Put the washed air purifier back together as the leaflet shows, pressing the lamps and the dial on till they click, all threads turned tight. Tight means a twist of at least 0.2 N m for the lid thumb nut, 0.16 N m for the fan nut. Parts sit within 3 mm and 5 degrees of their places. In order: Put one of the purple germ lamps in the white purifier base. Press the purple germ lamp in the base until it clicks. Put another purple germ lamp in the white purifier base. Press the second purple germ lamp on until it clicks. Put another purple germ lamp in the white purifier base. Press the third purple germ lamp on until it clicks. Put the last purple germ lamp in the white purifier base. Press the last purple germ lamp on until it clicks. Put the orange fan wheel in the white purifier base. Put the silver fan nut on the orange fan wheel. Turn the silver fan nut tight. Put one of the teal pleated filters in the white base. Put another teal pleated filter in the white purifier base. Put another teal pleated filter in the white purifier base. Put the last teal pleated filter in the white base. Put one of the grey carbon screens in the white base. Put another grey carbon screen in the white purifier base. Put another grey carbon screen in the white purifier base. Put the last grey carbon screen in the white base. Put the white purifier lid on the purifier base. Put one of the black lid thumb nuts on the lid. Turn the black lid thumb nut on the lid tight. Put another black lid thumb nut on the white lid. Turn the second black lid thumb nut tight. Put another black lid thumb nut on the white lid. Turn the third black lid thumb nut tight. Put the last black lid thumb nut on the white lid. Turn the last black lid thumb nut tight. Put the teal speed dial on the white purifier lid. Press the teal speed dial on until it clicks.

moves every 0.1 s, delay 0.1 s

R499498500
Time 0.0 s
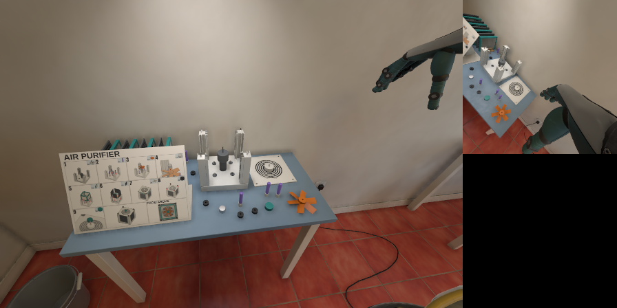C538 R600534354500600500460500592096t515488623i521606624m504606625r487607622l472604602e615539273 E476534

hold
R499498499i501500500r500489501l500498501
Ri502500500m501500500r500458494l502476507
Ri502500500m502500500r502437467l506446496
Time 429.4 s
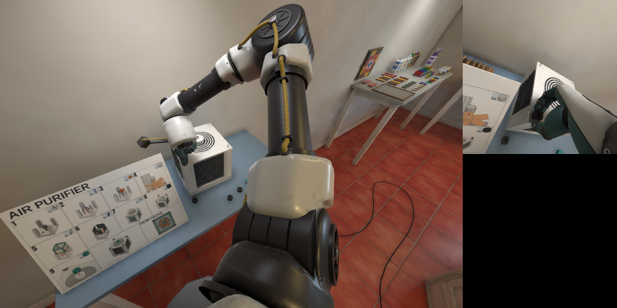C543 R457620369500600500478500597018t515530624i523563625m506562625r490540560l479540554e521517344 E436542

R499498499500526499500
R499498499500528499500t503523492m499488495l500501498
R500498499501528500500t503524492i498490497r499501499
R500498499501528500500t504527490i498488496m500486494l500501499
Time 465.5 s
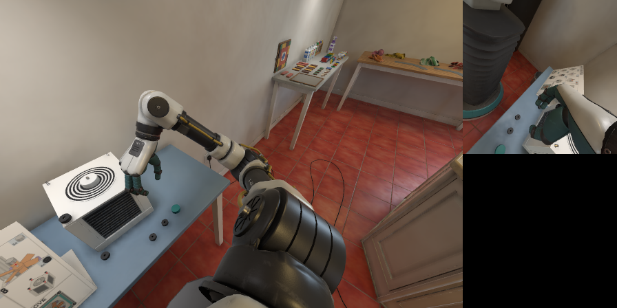C543 R442605330500600500456499410041t515518624i524575625m507575625r490540566l479539560e514599339 E436542

hold
hold
hold
hold
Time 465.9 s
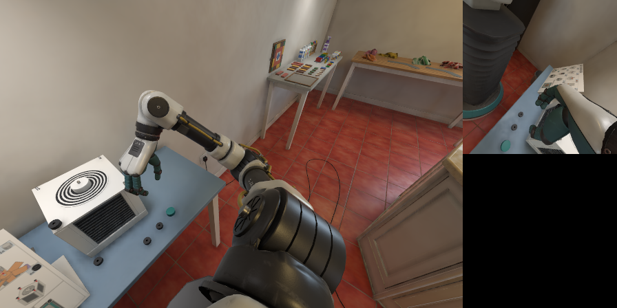C543 R442605330500600500456500410041t515518624i524575625m507575625r490540566l479539560e515599340 E436542

hold
hold
hold
hold
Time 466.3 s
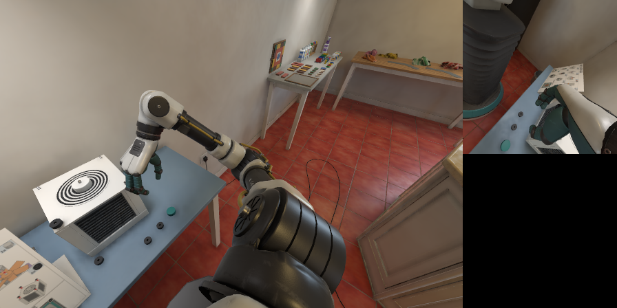C543 R443605330500600500456500410041t515518624i524575625m507575625r490540566l479539560e516599340 E436542

hold
R498503497500502500500
R496510496500504500500
R492521492500505500500
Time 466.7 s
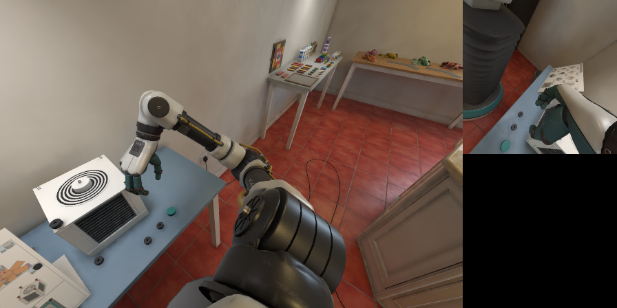C543 R442606330500600500455500411041t515518624i524575625m507575625r490540566l479539560e516599340 E436542

R488531489500507500500
R485538486501509500500
R484542485501510500500
R484544485500510500500
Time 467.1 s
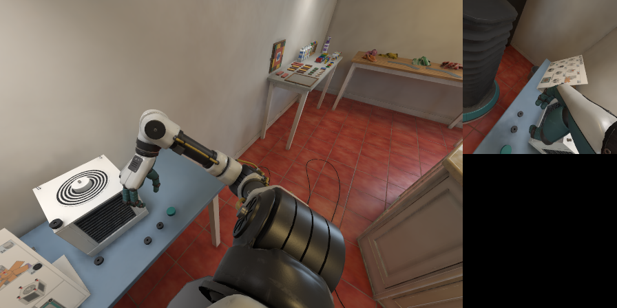C543 R438619326500600500446500416041t515518624i524575625m507575625r490540566l479539560e514610331 E436542

R484544485500509500500
R484544485501509500500
R484543486501510500500
R486540487501509501500
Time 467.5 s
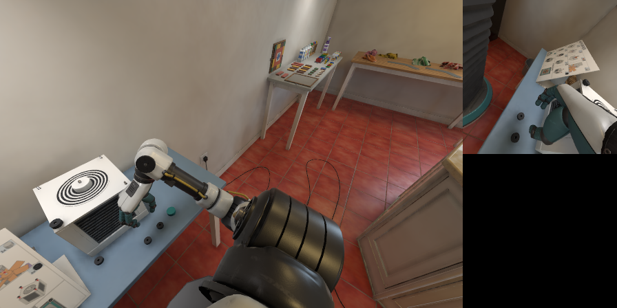C543 R431639320501600499434500425041t515518624i524575625m507575625r490540566l479539560e508625312 E436542

R489536489501507501500
R494526493501505500500
R497516497501503500500
R499506499
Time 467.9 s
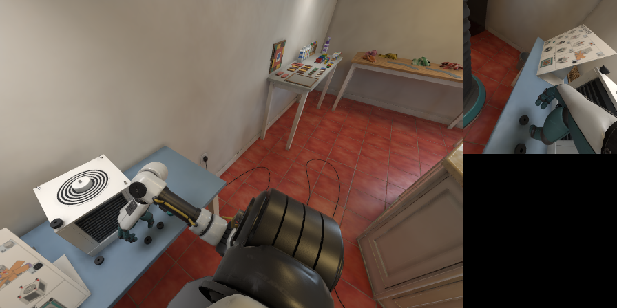C543 R426655316500600500426500432041t515518624i524575625m507575625r490540566l479539560e506632298 E436542

R500501499
hold
hold
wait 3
R500503499
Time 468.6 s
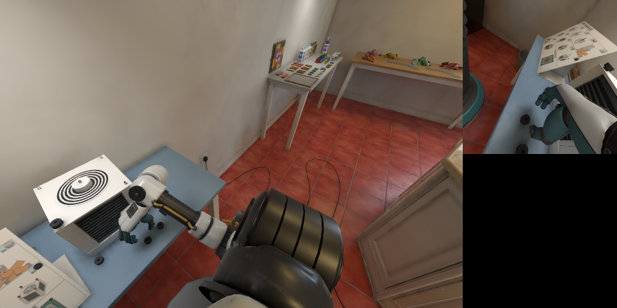C543 R426657316500600500426500433041t515518624i524575625m507575625r490540566l479539560e506632296 E436542

R500508499
R501515499
R501521499
R501523498
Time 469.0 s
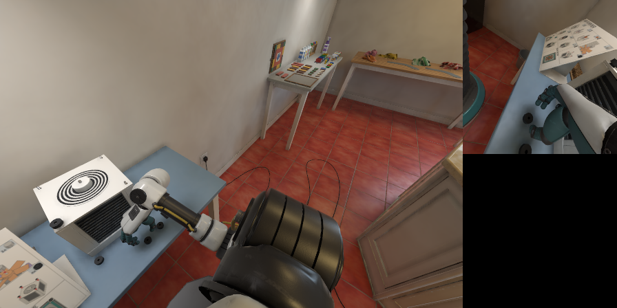C543 R426662316500600500426500433041t515518624i524575625m507575625r490540566l479539560e506633295 E436542

R500521498
R500516499
R500511499
R500505499
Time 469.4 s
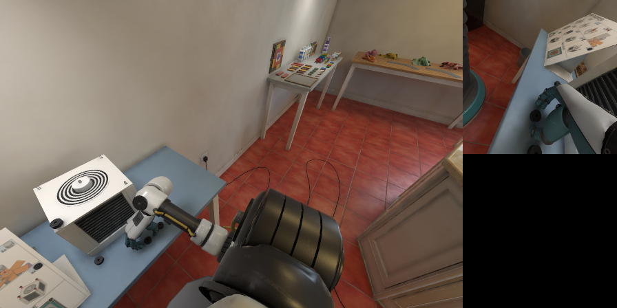C543 R426671316500600500426500433041t515518624i524575625m507575625r490540566l479539560e507634293 E436542

hold
hold
Rt500504500i500496500m500496500
hold
Rt500504500i500496500m500496500
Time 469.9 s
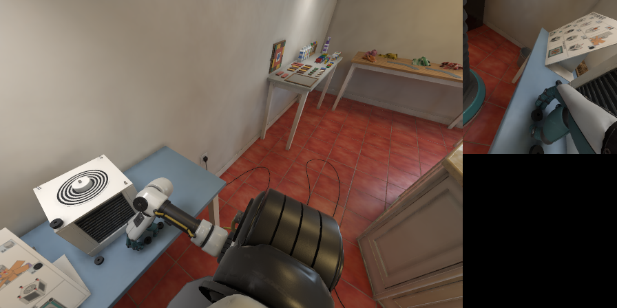C543 R426672316500600500426500433038t515520624i524573625m507573625r490540566l479539560e507634292 E436542

Rt500503500i500496500m500496500
Rt500503500i500496500m500496500
Rt500503500i500496500m500496500
Rt500503500i500496500m500496500
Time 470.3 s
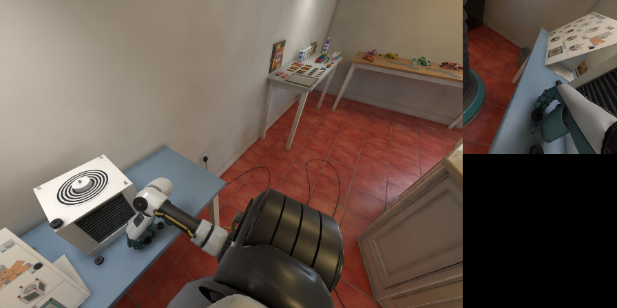C543 R426672316500600500426500433029t515524624i524567625m507568625r490540566l479539560e507634292 E436542

Rt500503500i500496500m500496500
Rt500503500i500496500m500496500
Rt500498500i500496500m500496500
Ri499496500m500496500
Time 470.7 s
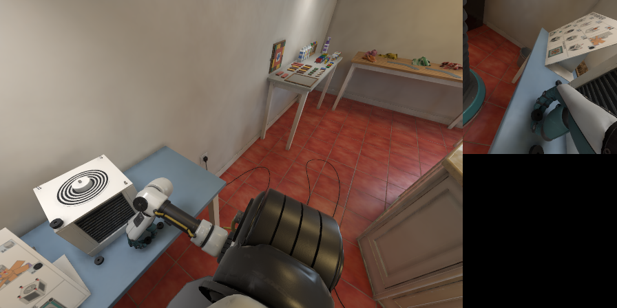C543 R426672316500600500426500433021t515527624i524563625m507563625r490540566l479539560e507634292 E436542

Ri499501500m500495500
Rm500495500
Rt500502500i500499500m499500500
Rt500508499i500496499m500499499r500500499l500500499
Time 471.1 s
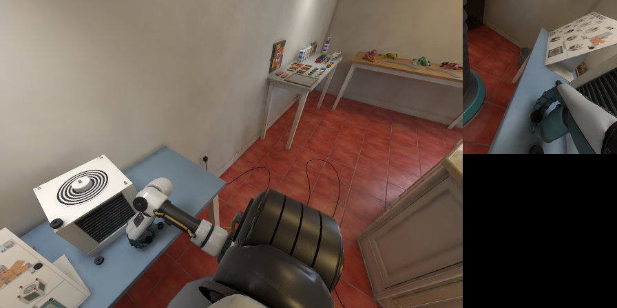C543 R426671316500600500426500433023t515523624i523563625m507559626r490540566l479539560e507634292 E436542

Rt501510498i500495499m500498498r500500497l501500497
Rt500507499
Rm500496498r500500497l501501497
Rt500508498i499496499r500500497l501501497
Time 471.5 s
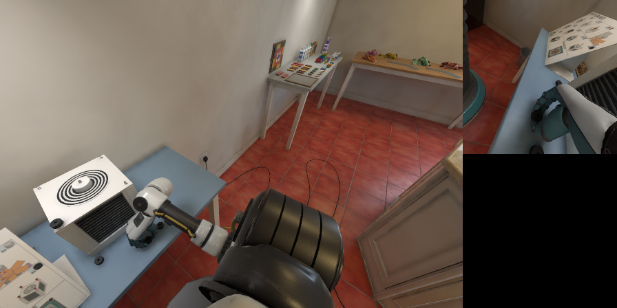C543 R426672316500600500426500433019t515526624i524561625m507560625r490540563l479539557e507634292 E436542

Rt500509498m499495498
Rt501511498i499495499m499494498r500500497l500500498
Rl500500498
Ri499494498r500501497l500500498
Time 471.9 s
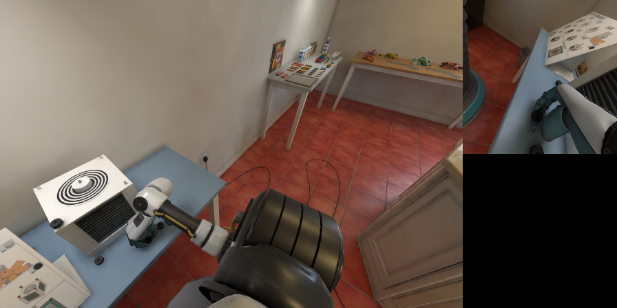C543 R426671316500600500426500433019t515526624i524560625m506560625r490540560l479540554e507634292 E436542

Rl500501498
Rt501511497
R500497499t501512497r499501499l500501499
R500494499l500501499
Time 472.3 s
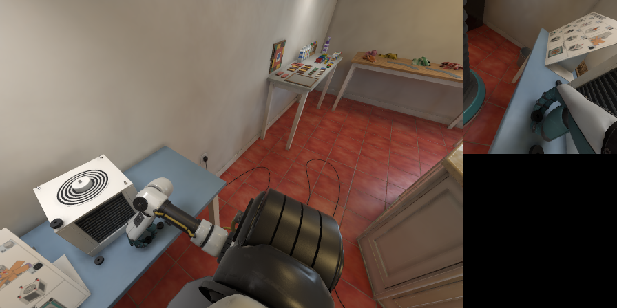C543 R426671316500600500426500433018t515526624i524560625m506559625r490541557l479541552e507634292 E436542

R500492499m500494498r500501499
R500493499t500513497r500501499
R500495499r500502499
hold
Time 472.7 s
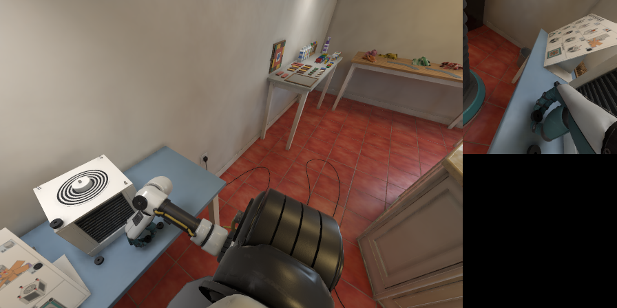C543 R426669316500600500426500433018t515526624i524560625m506560625r490542556l478541551e507634293 E436542

Ri499494498m500493497
Rt501514496
Ri499493498
R500494499e501495502
